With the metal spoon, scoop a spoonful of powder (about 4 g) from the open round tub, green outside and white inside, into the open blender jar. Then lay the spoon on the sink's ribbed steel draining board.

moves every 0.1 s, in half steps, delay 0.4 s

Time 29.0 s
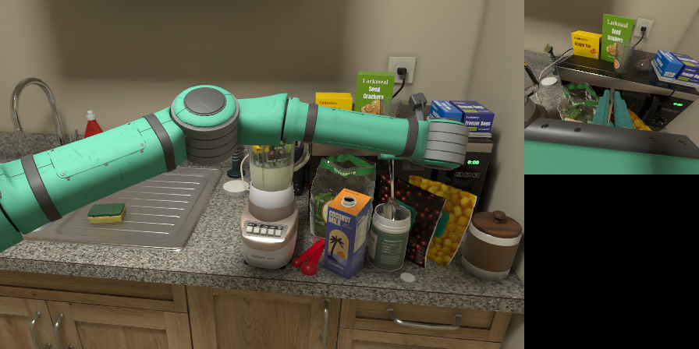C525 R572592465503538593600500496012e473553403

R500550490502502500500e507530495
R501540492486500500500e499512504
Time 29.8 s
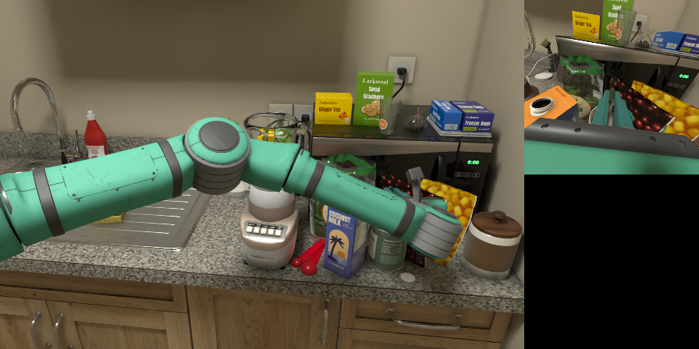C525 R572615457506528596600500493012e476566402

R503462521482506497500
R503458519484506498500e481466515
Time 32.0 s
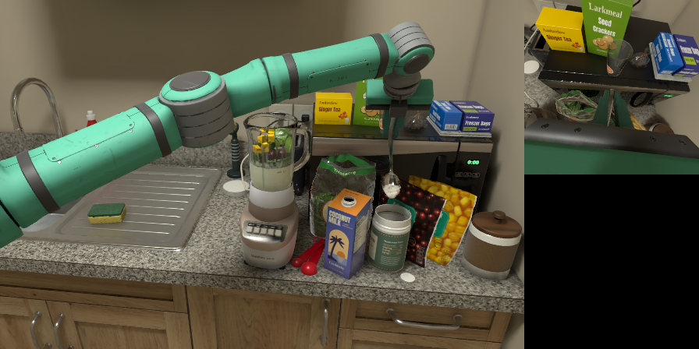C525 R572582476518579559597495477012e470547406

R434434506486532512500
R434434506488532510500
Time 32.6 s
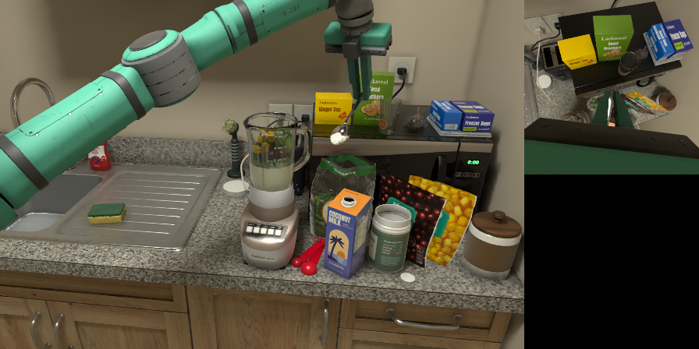C525 R553560478524590535584499445012e455533416

R442472521510524489500e386500568
R452476511515514482500e382520569
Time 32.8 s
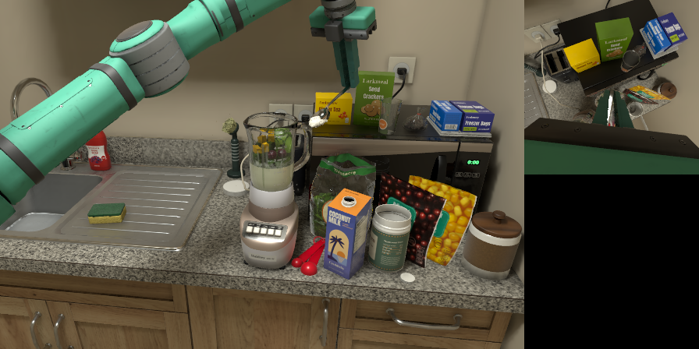C525 R546553479527592530576499435012e449530419

R467474501518506474500
R477470492519502470500
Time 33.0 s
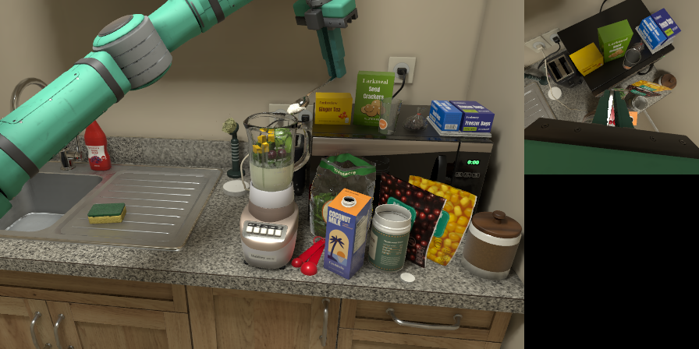C525 R538548482531591527566500425012e441528424

R482470485521502471500
R478472483521502471500
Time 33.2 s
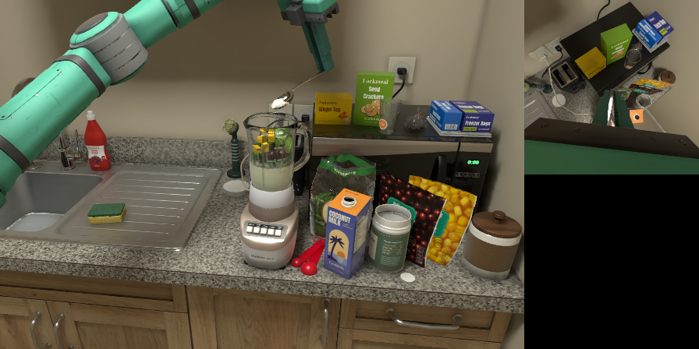C525 R532545484538588529560500420012e429527432

R475474480521500471500
R473476480521500471500
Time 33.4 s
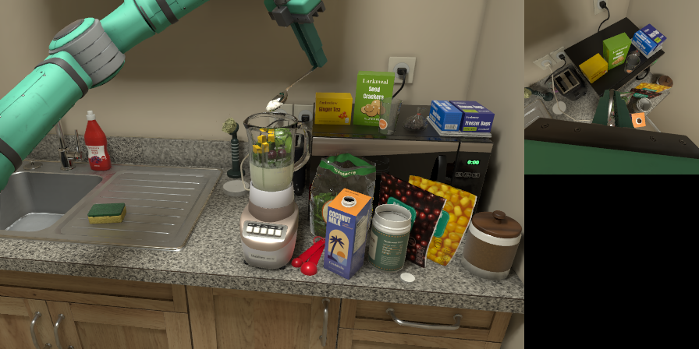C525 R529542484547581535559500419012e416530438

R473474478521502471500
R471476479521502471500e422530510
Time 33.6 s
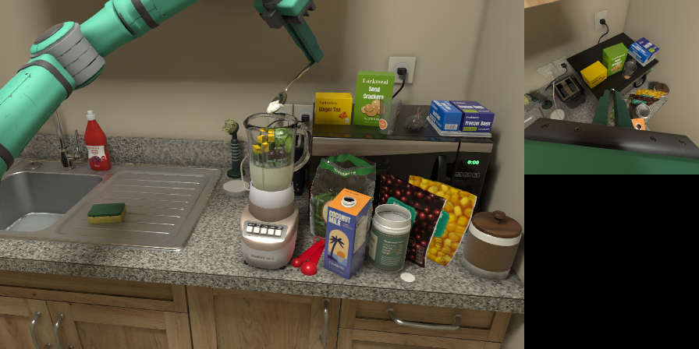C525 R527539482556572541559501419012e405532442

R471476475521500471500
R469480475521500471500
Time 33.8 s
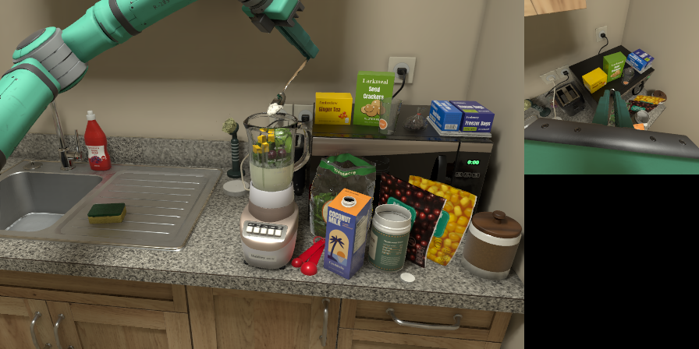C525 R524536480563562547559501419012e394534445

R467484475521502471500
R463486474521502471500
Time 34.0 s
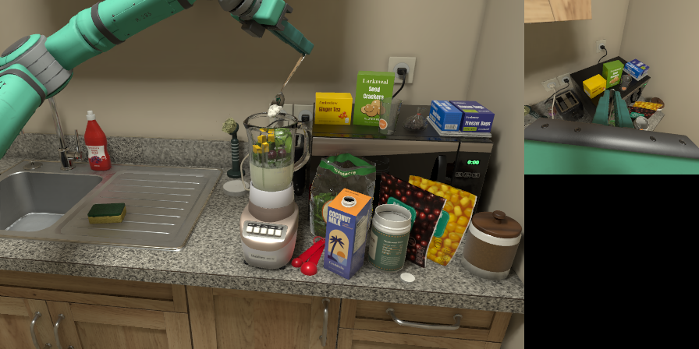C525 R521533478570551551559500419012e385538447

R465490474521500471500
R467494479518500474500e465566507
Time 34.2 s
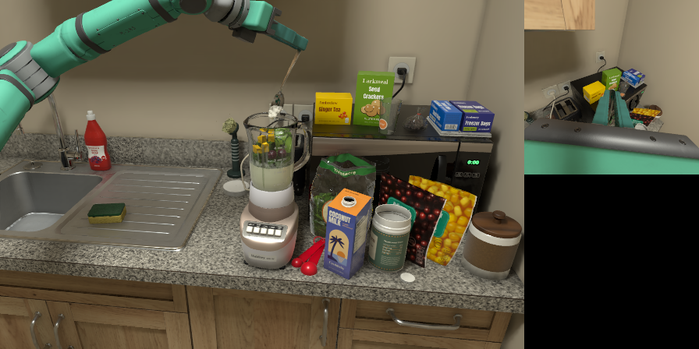C525 R518531475574538555559500419012e378541448

R476496484513500482500e475548504
R485496490508500489500
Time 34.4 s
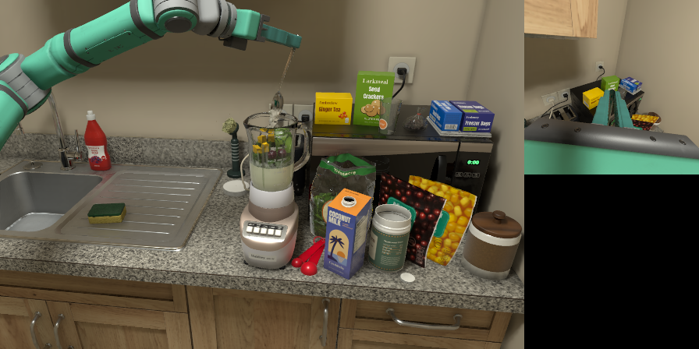C525 R514529472579525557558500419012e371547449

hold
R499500496502500498500
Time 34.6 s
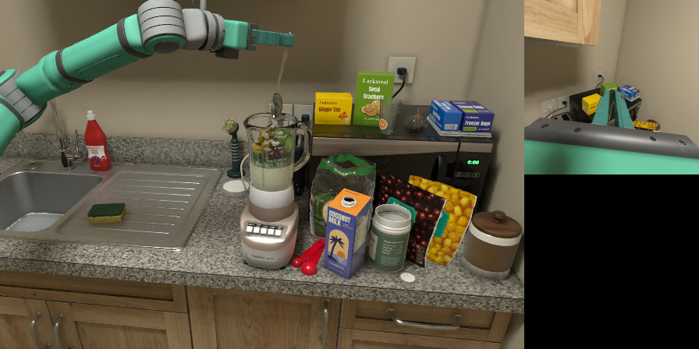C525 R510528470580513558559500419012e367555450

R500500500
R500500502
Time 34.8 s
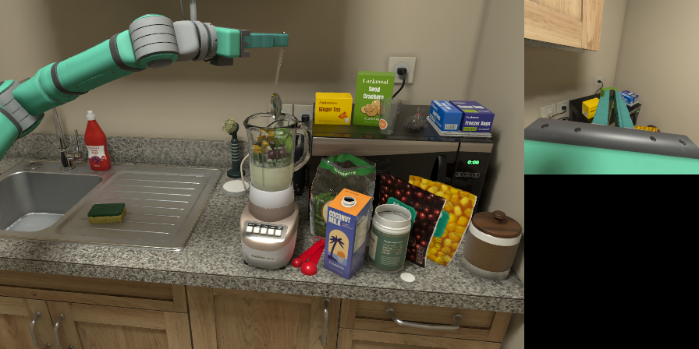C525 R507528468581505558559500419012e363560451

R499500504
hold
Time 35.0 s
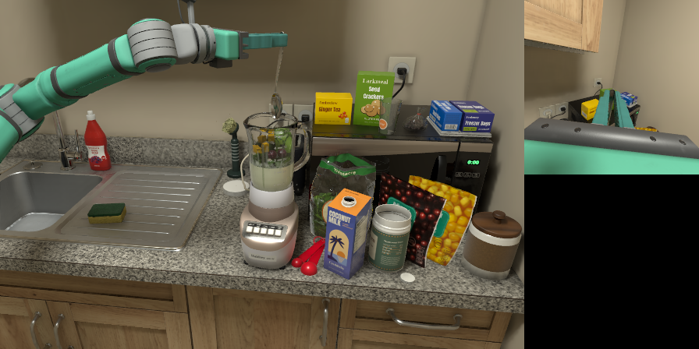C525 R507528467581504558558500419012e363562451

hold
R500500500
